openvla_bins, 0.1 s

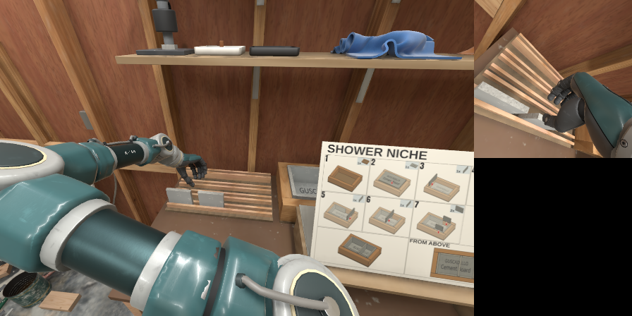R -163 83 690, 27 84 48, 22 -54 81, 26, tips 15 26 125, 21 67 126, 4 67 125, -13 68 122, -27 70 109. Base. Head -66 33. Camera 596, 0 -84 -55

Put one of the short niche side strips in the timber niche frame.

113 129 128 127 122 122 70 128 128 128 128 128 128 128 128 128 128 128 128 128 128 128 128 128 128 128 128
